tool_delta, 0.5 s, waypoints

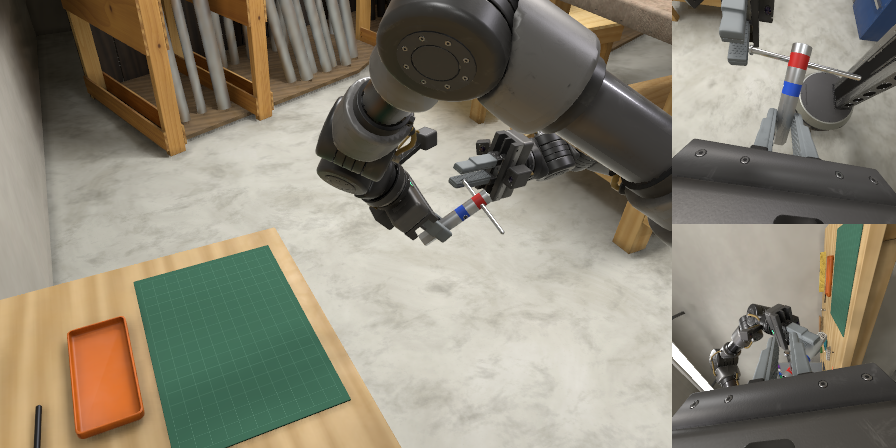R 197 493 758, -85 -14 -51, -17 99 1, 17. L 154 533 676, 65 73 24, 28 6 -96, 21. Camera 668, 0 61 79, 100 0 0

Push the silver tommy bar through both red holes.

R509500491500500500500 L500500500500500500479
